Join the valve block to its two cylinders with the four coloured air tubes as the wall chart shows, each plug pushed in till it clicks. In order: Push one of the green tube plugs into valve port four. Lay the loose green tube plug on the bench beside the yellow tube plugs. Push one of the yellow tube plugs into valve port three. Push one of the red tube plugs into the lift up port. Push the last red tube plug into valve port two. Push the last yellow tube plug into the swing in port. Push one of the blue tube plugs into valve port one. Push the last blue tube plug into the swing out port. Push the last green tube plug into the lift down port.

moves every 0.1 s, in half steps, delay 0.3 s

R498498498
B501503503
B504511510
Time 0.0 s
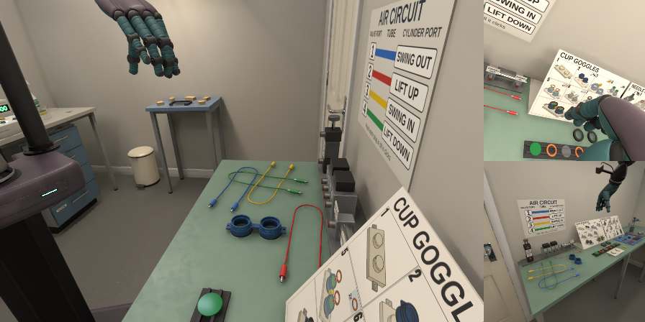C525 R455509373500600500579500439096t515488623i521606624m504606625r487607622l472604602e344448374

B509523521
B513535531
B517545540
R503502504 B519552547
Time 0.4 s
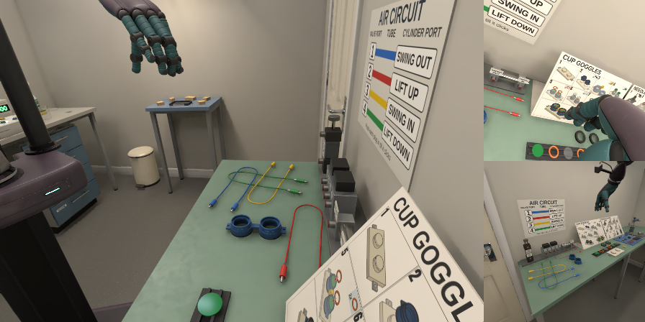C525 R457508376500600500581500441096t515488623i521606624m504606625r487607622l472604602e346448375

B520558552
B521561555
B521562556
B521561555
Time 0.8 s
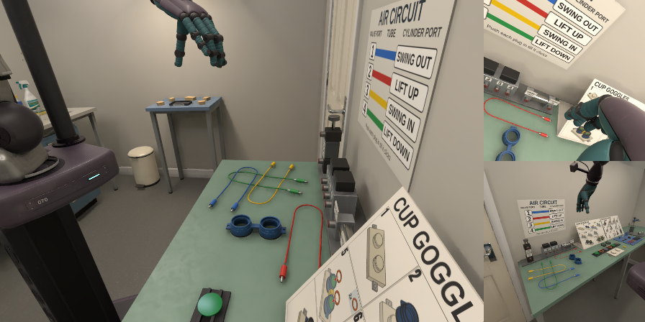C525 R475509403500600500587500451096t515488623i521606624m504606625r487607622l472604602e362448386

B520558552
B518552547
B515543539
B512533530
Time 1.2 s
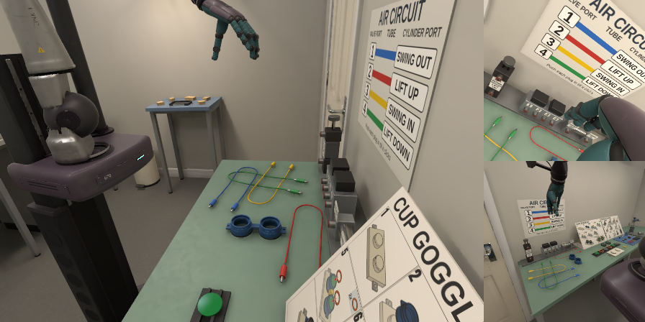C525 R493509442500600500594500466096t515488623i521606624m504606625r487607622l472604602e384448407

B509523521
B505511511
hold
hold
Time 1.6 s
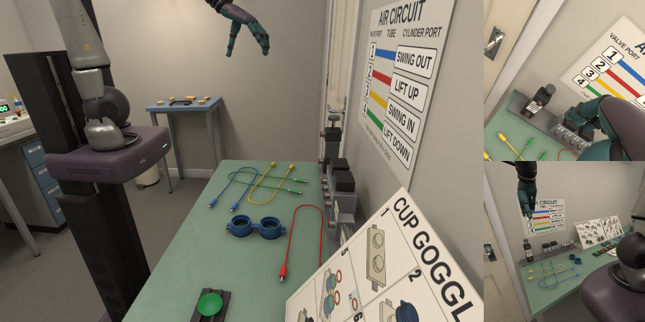C525 R500509469500600500597500476096t515488623i521606624m504606625r487607622l472604602e397448423

hold
hold
hold
hold
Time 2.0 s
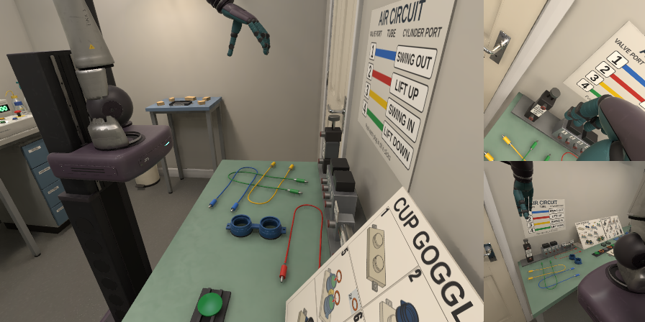C525 R501509471500600500597500477096t515488623i521606624m504606625r487607622l472604602e399448426

hold
hold
Rm500497500
Ri498500500m500480498r500487501l500497502
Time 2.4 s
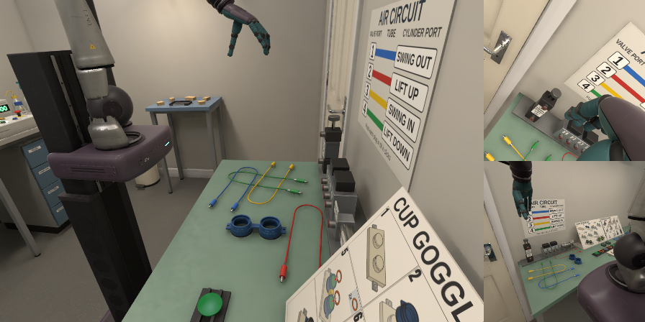C525 R501509471500600500597500478096t515488623i521606624m504606625r487607622l472604602e399448426

Ri496500500m500453483r500460494l502476507
Ri495500500m502444459r502439468l506444494
Rm502459454r503448451l507438465
Ri498500500m502483466r502474452l505461454
Rr501495473l502489463
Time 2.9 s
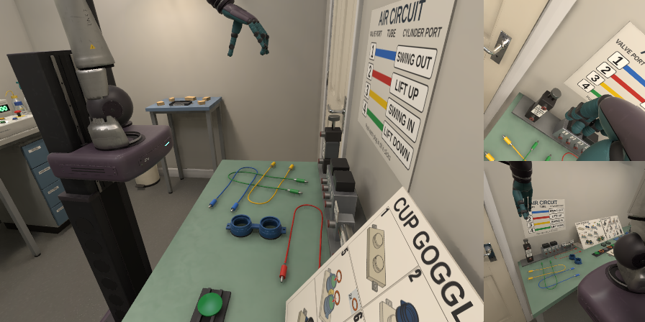C525 R501509471500600500597500478092t515488623i519606624m504584622r487591622l472598606e399448426

Rl500500487
Rt500502501i499498501m500500499l500501495
R502512491t500512501i500489501r500500499l500501498
R508528480i500488501
